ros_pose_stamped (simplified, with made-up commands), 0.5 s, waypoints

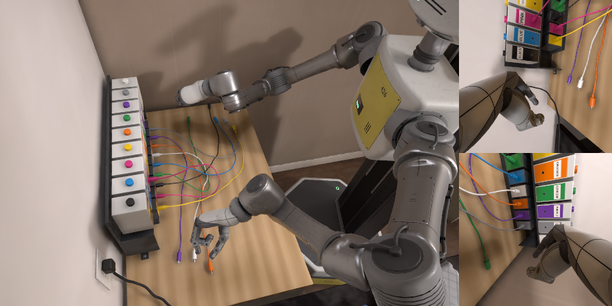R 731 -177 163, 33 -64 -69, 88 48 -2, 12, tips 15 31 134, 16 71 136, 7 47 80, -11 44 71. L 606 418 175, 17 64 -75, -97 26 0, 12, tips 15 -31 134, 16 -70 136, 6 -47 80, -11 -43 71. Base. Camera 568 691 966, -2 -61 -79, -100 -3 4
right_pose: {position: {x: 0.7307, y: -0.1775, z: 0.1632}, orientation: {x: 0.467, y: 0.791, z: -0.210, w: 0.334}}
right_gripper: {position: 0.0123}
right_thumb: {thumb_x: 0.0152, thumb_y: 0.0305, thumb_z: 0.1343}
right_index: {index_x: 0.0161, index_y: 0.0705, index_z: 0.1357}
right_middle: {middle_x: 0.0071, middle_y: 0.0474, middle_z: 0.0797}
right_ring: {ring_x: -0.0106, ring_y: 0.0436, ring_z: 0.0708}
left_pose: {position: {x: 0.6057, y: 0.4176, z: 0.1754}, orientation: {x: -0.570, y: 0.740, z: 0.216, w: 0.283}}
left_gripper: {position: 0.0116}
left_thumb: {thumb_x: 0.0153, thumb_y: -0.0308, thumb_z: 0.1340}
left_index: {index_x: 0.0165, index_y: -0.0697, index_z: 0.1357}
left_middle: {middle_x: 0.0064, middle_y: -0.0474, middle_z: 0.0799}
left_ring: {ring_x: -0.0107, ring_y: -0.0432, ring_z: 0.0713}
base: {forward: 0.0000, left: 0.0000, turn_left: 0.000}

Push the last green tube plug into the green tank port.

right_pose: {position: {x: 0.7325, y: -0.2113, z: 0.0836}, orientation: {x: 0.580, y: 0.730, z: -0.223, w: 0.283}}
right_gripper: {position: 0.0122}
right_thumb: {thumb_x: 0.0152, thumb_y: 0.0299, thumb_z: 0.1339}
right_index: {index_x: 0.0159, index_y: 0.0703, index_z: 0.1356}
right_middle: {middle_x: 0.0071, middle_y: 0.0475, middle_z: 0.0799}
right_ring: {ring_x: -0.0106, ring_y: 0.0436, ring_z: 0.0709}
left_pose: {position: {x: 0.6058, y: 0.4179, z: 0.1752}, orientation: {x: -0.571, y: 0.740, z: 0.216, w: 0.283}}
left_gripper: {position: 0.0114}
left_thumb: {thumb_x: 0.0155, thumb_y: -0.0305, thumb_z: 0.1343}
left_index: {index_x: 0.0163, index_y: -0.0695, index_z: 0.1356}
left_middle: {middle_x: 0.0062, middle_y: -0.0474, middle_z: 0.0800}
left_ring: {ring_x: -0.0107, ring_y: -0.0433, ring_z: 0.0712}
base: {forward: 0.0002, left: 0.0000, turn_left: 0.000}
